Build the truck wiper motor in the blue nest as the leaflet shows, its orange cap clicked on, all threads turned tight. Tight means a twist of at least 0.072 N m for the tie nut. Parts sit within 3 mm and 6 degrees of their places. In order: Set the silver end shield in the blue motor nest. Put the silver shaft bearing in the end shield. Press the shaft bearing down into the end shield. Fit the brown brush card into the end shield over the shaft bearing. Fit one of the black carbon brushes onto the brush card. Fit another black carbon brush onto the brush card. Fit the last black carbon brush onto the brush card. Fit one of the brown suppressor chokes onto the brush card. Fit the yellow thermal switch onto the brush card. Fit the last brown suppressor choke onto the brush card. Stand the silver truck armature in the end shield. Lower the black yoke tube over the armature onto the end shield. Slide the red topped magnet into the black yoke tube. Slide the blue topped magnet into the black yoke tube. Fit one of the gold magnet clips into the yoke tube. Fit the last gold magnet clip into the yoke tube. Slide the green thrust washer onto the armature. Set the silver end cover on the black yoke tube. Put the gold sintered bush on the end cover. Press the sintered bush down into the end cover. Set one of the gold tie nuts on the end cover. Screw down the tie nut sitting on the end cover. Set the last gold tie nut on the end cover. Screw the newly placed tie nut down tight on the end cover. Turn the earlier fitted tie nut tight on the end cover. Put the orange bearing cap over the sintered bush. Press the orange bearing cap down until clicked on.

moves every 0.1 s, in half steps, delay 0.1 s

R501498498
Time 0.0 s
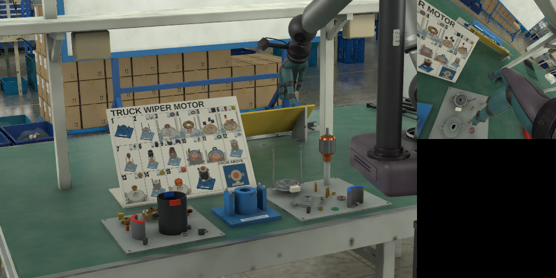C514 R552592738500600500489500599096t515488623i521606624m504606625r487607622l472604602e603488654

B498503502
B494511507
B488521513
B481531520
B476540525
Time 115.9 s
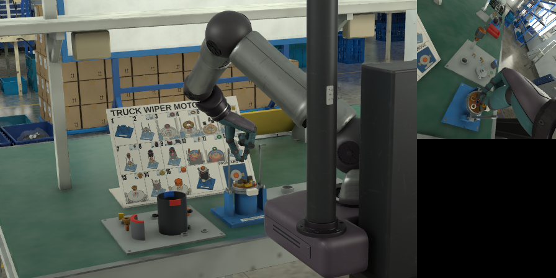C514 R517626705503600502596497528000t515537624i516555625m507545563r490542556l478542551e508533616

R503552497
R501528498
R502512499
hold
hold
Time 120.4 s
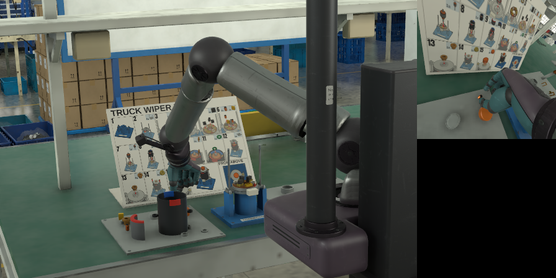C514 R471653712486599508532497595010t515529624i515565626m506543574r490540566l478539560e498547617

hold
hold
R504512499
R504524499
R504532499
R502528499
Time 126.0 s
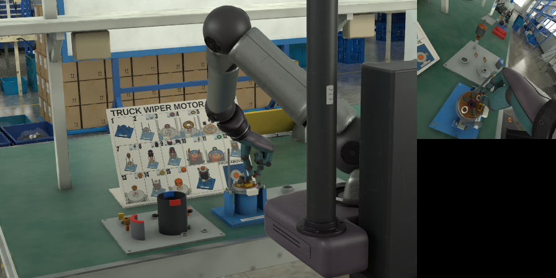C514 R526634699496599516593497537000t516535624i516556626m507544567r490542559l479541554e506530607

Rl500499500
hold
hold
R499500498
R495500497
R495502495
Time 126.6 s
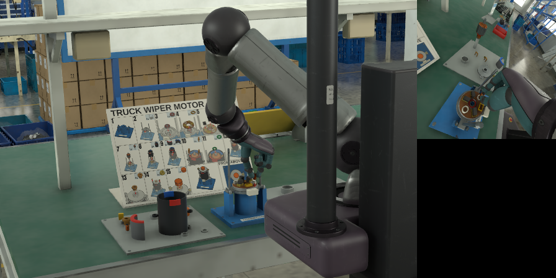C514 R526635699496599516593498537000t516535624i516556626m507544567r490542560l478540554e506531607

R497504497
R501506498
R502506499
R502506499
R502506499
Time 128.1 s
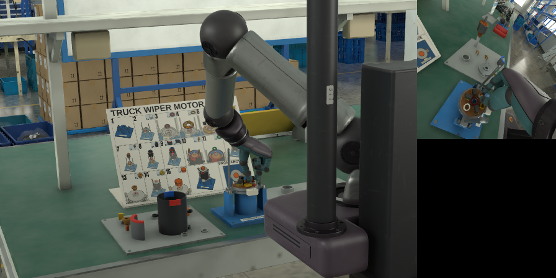C514 R524637698496599516593498537000t515535624i516555625m507544566r490542559l479541553e505532608

hold
hold
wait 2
Rt500503499i500497499
Rt500499500i500499500
Rt500498500i500502500
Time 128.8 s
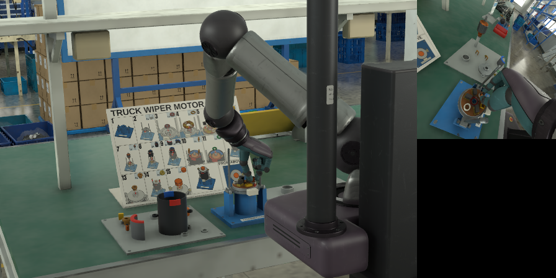C514 R525637698496599516593498537000t515535624i516556626m507544566r490542559l479541553e505532608

Rt500496500i500504500
Rt500496500
hold
Rt500497501
hold
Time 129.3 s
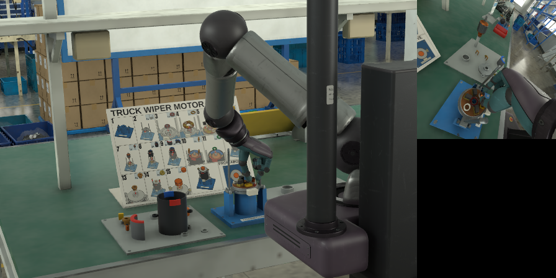C514 R525637698496599516593498537005t515532624i516560626m507544566r490542559l479541553e505532608

R501486498t500491501i499507500m500499503r500500502l500500502
R501464498t500490500m500498504
R503434497t500495500i499505499m500499504
R504404499t500502500m500499503r500500502l500500502
R502392499m500500502
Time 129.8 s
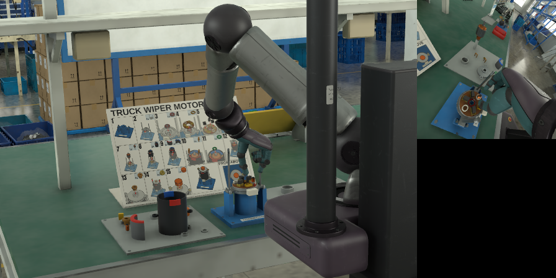C514 R525630698496599516593498537016t515524624i515566625m507543570r490542561l478541555e507529606

R498396501501498502500m500500502r500500502
R487416499500486500500m499500502r500500502l500500502
R467438499499466498500r500500502
R448462499498448499500m500501502
R434482499498434499500r500499501l501499501
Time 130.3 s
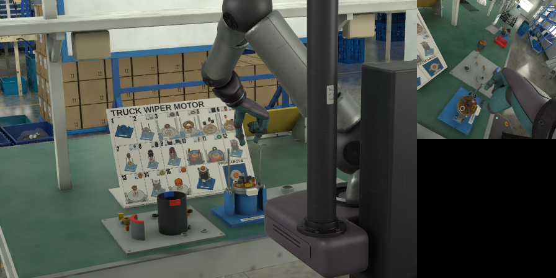C514 R521610698494599515587497548013t515527624i515567625m506542573r490542564l478541558e516519599

R426496501498426499500m500501501r500499501
R423504500497424497500
R421510500497424497500r500499501l500499501
R423516500499424496500
R421520498499424498500
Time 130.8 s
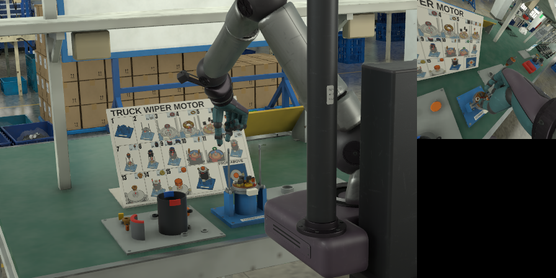C514 R503610698490599508547498588014t515527624i515567625m506543574r490540566l478539560e524514597

R423522498499424498500
R421524498499424498500
R421526500499424498500
R421528500501424498500
R421530500501424498500
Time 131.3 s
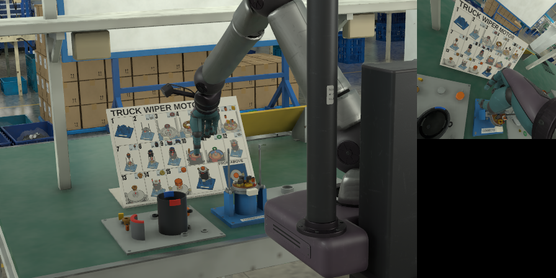C514 R485616698491600501490498599014t515527624i515567625m506543574r490540566l478539560e530512606

R423532498501424498500
R421534498501424498500
R421536498502424499500
R421538498502424499500
R421540500502426499500
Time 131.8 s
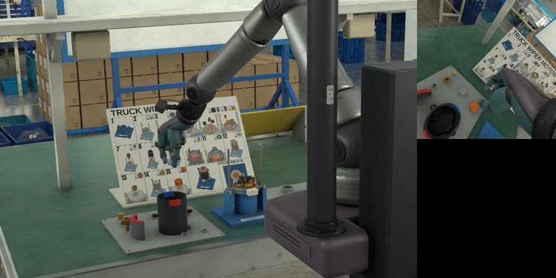C514 R466624697495600498435498576014t515527624i515567625m506543574r490540566l478539560e540518629

R421542500502426499500
R421546500502424499500
R421548500502424501500
R423554500502424501500
R423562500502426501500
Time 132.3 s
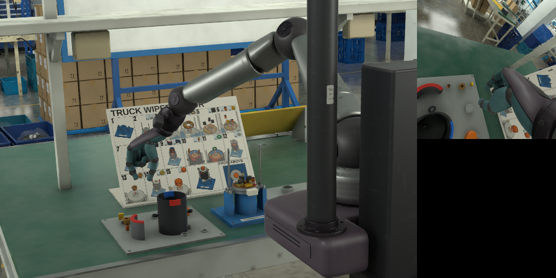C514 R448634697498600498404498527014t515527624i515567625m506543574r490540566l478539560e548541656

R431568498502432501500
R444572499502444501500
R462564498502460501500
R481552497502476501500
R493534498
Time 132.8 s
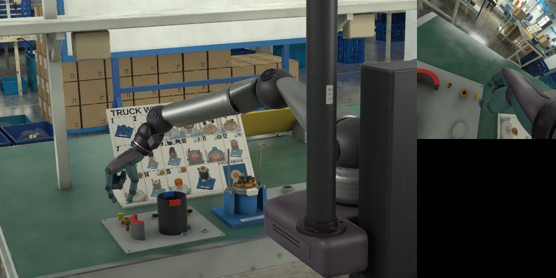C514 R434649697498600499401498483014t515527624i515567625m506543574r490540566l478539560e537571665

hold
R502504499
hold
hold
hold
R503504497500512500500
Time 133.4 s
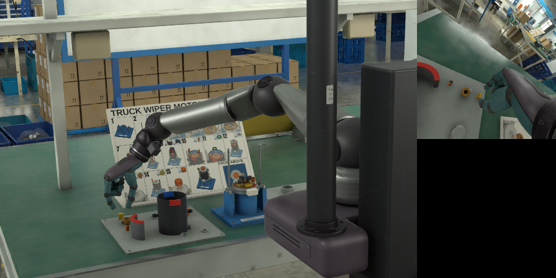C514 R434653697498600499402498481014t515527624i515567625m506543574r490540566l478539560e535576665

R503512497500522500500
R504518499500526500500
R504520499500522500500
R502520499
R501520498
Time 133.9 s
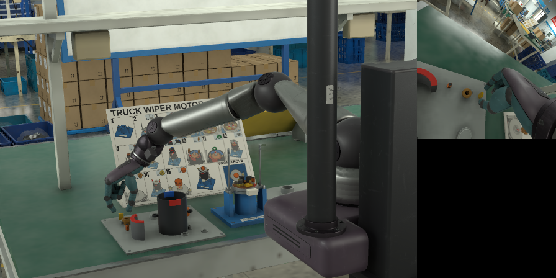C514 R434656697498600499400498494014t515527624i515567625m506543574r490540566l478539560e536573665

R501514498501502502500
R504506499
hold
R504498499500500500500t500505500i500496500
hold
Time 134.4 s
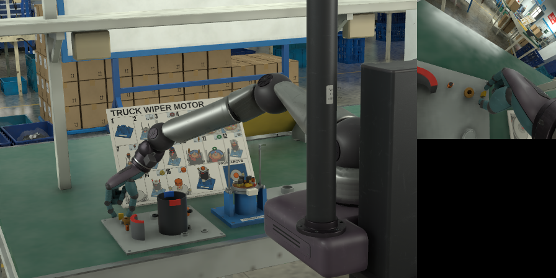C514 R434659697497600499400497497014t515527624i515567625m506543574r490540566l478539560e536574665

Rt500505500i500496500
Rt500505500i501496500
Rt500505500i501496500
Rt500505500i501496500
Rt500502499i500499499
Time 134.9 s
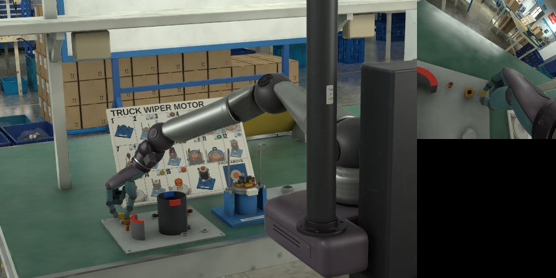C514 R434659697498600499400498497003t515534625i516561625m506544574r490540566l478539560e536574665

Rt500505498i500495498m500500499r500500499l501500499
Rt501509497i501490497m500500497r500500497l501500497
Rt501511497i502489497
Rm500500497r500500497l501500497
Rm500500497r500500497l501501497
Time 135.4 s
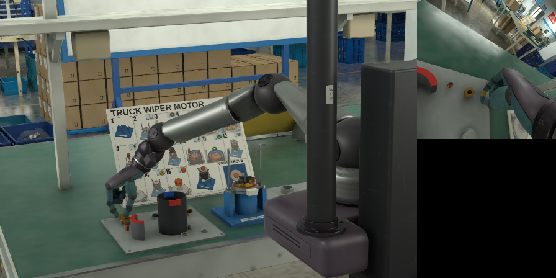C514 R434659697498600499400498497001t515535624i516560625m506544572r490540563l479539557e536574665

R502496499m500500497r500500497
R502490499m500500497r500500497l500500498e502504501
R502484499t501511496m500500497r500501497l500500498
R502474499
R501466498m500500497r500501498l500501498
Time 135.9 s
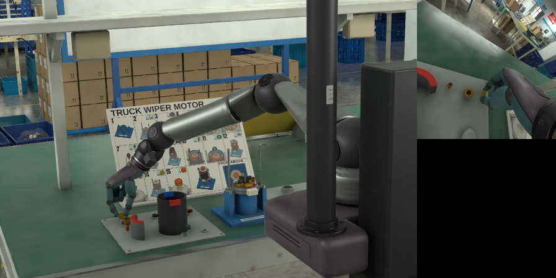C514 R434658697498600499400498497001t515536624i517560625m506544567r490540559l479539554e537574665

R501464498
R503470497
R502480499m500501498r499501499l500501499
hold
hold
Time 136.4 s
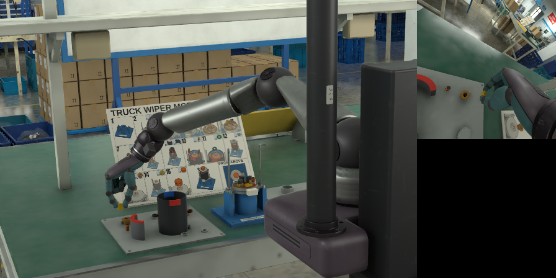C514 R434652697498600499400497497001t515536624i517560625m506544564r490541557l478541552e537570665

Rt501510497r500502499l500501500
hold
R506494498500502500500
R512478499498510501500
R524456498498520499500
R545436496496540499500
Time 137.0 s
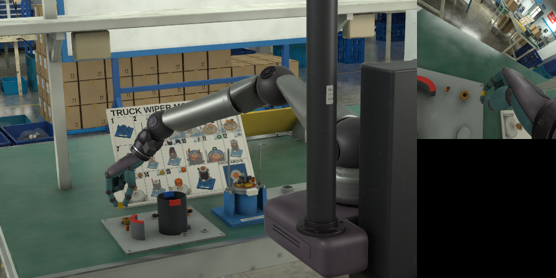C514 R434651697498600499400498499002t515536624i517560625m506545563r490543556l478542551e538569665

R565426497493560498500
R579424495491572498500
R586428496489578499500
R588434495490578501500
R586438498490580501500
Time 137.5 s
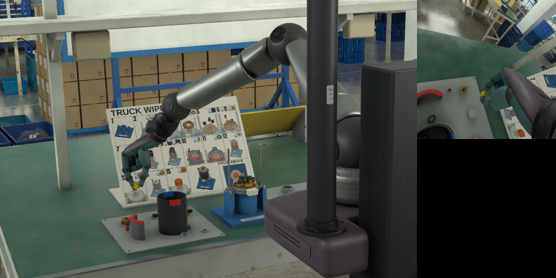C514 R448636696497600495409500541002t515536624i517560625m506545563r490543556l478542551e544541655

R586440498490580503500
R586442498491580505500
R588444495491578505500
R588448495491578506500
R585452494493578506500
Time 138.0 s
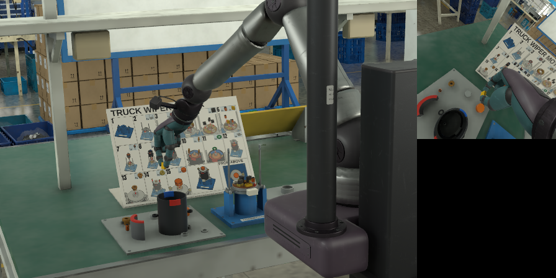C514 R467623696490599491450503586002t515536624i517560625m506545563r490543556l478542551e540518629

R585456494493578506500
R585460494495578505500
R585462494496580507500e488480431
R585466492496580507500e490486440
R585472492498578507500e493490450
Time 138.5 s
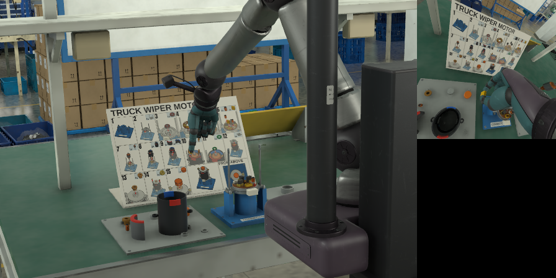C514 R485613695479598496508506599002t515536624i517560625m506545563r490543556l478542551e536510608

R585478492500578506500
R584482490500578508500t503510497
R584490490502578508500
R584500490502578508500
R580518491504578507500
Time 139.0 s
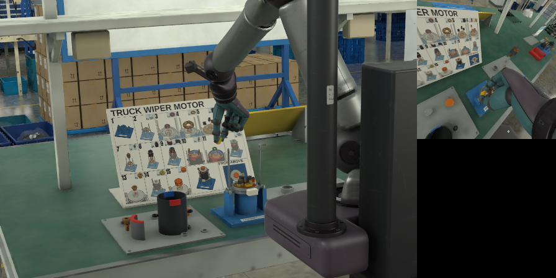C514 R504608694472596510563510577002t517535624i517560625m506545563r490543556l478542551e535508599

R577538492504574507500t500510497
R564566493503560505500
R547590496503544503500
R528600497501524502500
R514594496
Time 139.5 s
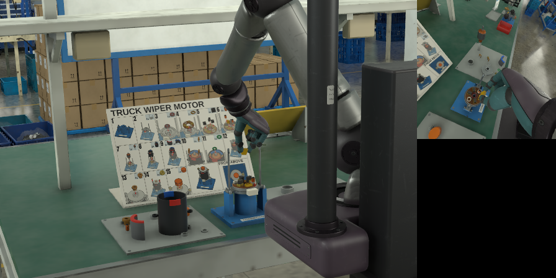C514 R519618693477594526592513536002t517536624i517560625m506545563r490543556l478542551e525513600

R506574498500502500500
R503550497
R501528498
hold
hold
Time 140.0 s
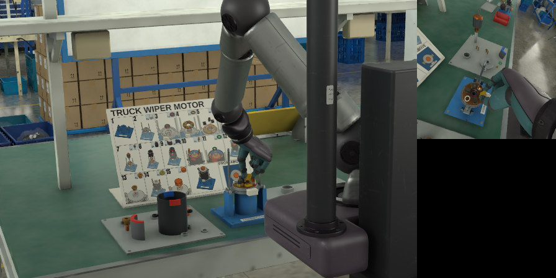C514 R521634693478594527594513532002t517536624i517560625m506545563r490543556l478542551e515521605

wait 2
R502500499498500501500
R502504499496500501500
R504508499496500499500
R504508499
R504504499
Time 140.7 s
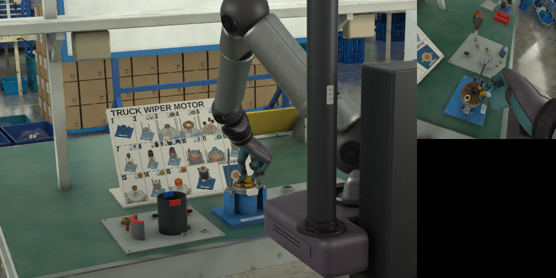C514 R521635693478594526594513531002t517536624i517560625m506545563r490543556l478542551e515522606

R506500498
R508498498498500501500
R508498498498500499500
R504500499492500494500
R499500502484500486500
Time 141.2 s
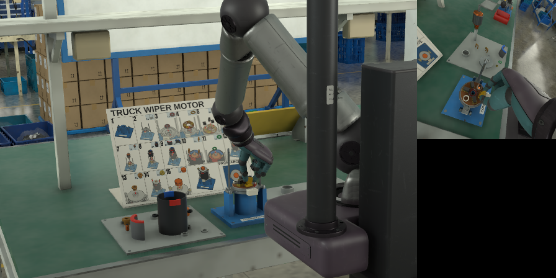C514 R522636693479595524594513531002t517536624i517560625m506545563r490543556l478542551e516522607

R495500505477500477500
R492502508472500472500
R492504508474500472500t499510497i501489496
R492504508477500477500
R495504505483500484500
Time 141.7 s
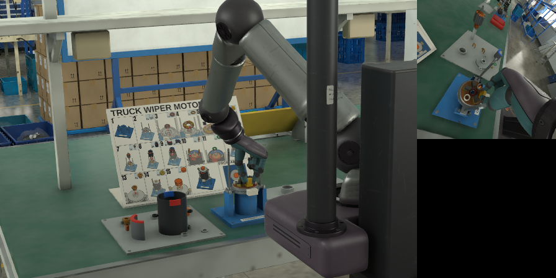C514 R521637694495600508595502530002t516535624i516560625m506545563r490543556l478542551e513527613

hold
hold
hold
hold
Rt501505499i501495499
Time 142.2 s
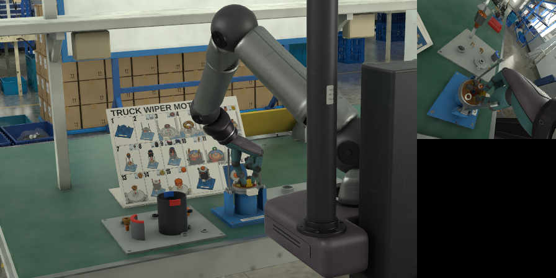C514 R520637694503600501595497530002t515535624i516559625m506545563r490543556l478542551e511530616

Rt500501500i500499500
Rt500498500i500502500
Rt500497500i500503500
hold
hold
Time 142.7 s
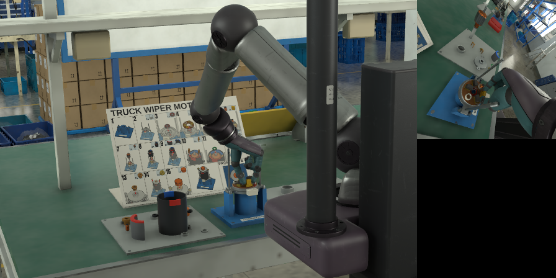C514 R520637694503600501595497530006t515532625i516562625m506545563r490543556l478542551e511530616

Rt500498500i499500500m500500501
hold
R504486499
R503462497i500499500
R501428498500498500500i500500499m500499503r500498504l501498502
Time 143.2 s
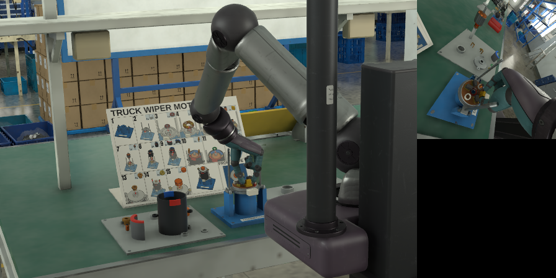C514 R520636694503600501595497530009t515530625i515563625m506545563r490543556l478542551e511530616

R497398497500494500500i500501500m500498504r500499503l500499503
R484388496500480500500t500499500i500502500m500498505r500498506l501498505
R464396491500460500500m500500506r500499504l500499504
R449420487500440500500t500499500i500501500r500500504l500500502
R438448486500428500500m500501504r500500502l500500502
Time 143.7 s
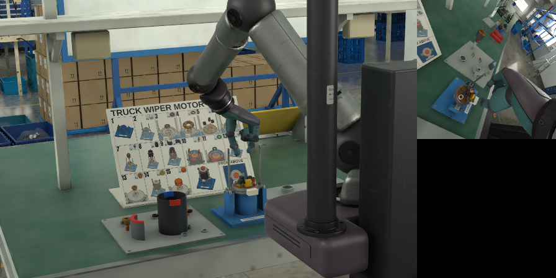C514 R516615693502600501589497545009t515529625i515564625m507543570r490541562l478540556e519520608

R436474484500424500500r500500502
R433490483500422500500m500500502r500500502
R431500483501422502500r500500502l501500501
R431506483501422502500r500499501
R433512483501422502500r500499501l501500501
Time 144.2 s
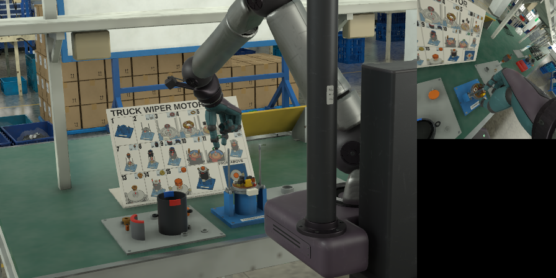C514 R501610690501600502548498588010t515529624i515565625m507543574r490541565l479540558e528512600

R433518483501420502500
R433522483501420502500
R433524483501422502500
R433528483501422502500
R434530485501422502500
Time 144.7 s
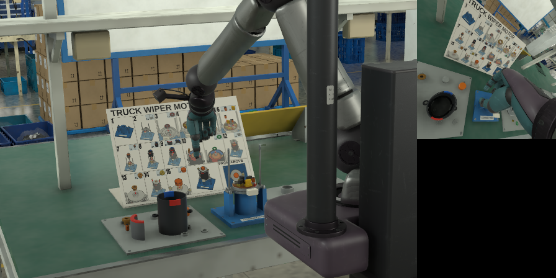C514 R485615686500600502488498599010t515529624i515565625m507543574r490540566l479540559e533510601

R434534485500422500500
R434536485500422500500
R432540485499422502500
R432542485499422502500
R432544485499420502500
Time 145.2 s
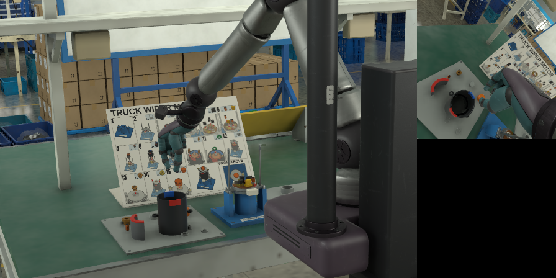C514 R469624682499600501433499574010t515529624i515565625m507543574r490540566l479540559e539512618

R432544485499420502500
R432544487499422502500e575622664
R432546487499422502500e562650655
R435552489499422504500e541670636
R435558489497422503500
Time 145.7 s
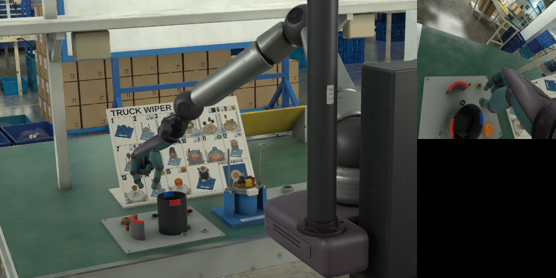C514 R453635679499600501402499521010t515529624i515565625m507543574r490540566l479540559e553533652

R439564489499428502500
R447568487499436502500
R462564490501454502500
R481554493501474502500
R495536495
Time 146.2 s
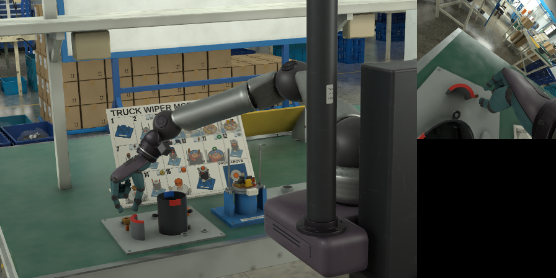C514 R440649676498600499404498474010t515529624i515565625m507543574r490540566l479540559e550568668

R502520499500498500500
R502506499
hold
hold
hold
R503510497
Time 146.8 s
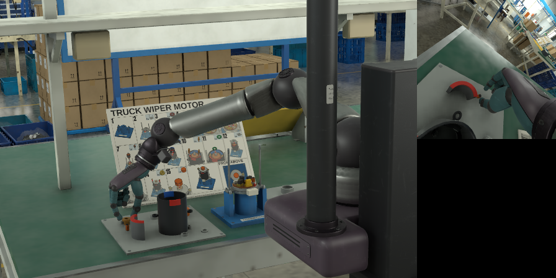C514 R440653676498600499404498471010t515529624i515565625m507543574r490540566l479540559e548572669

R503524497
R503532497
R504530499
R504518499
hold
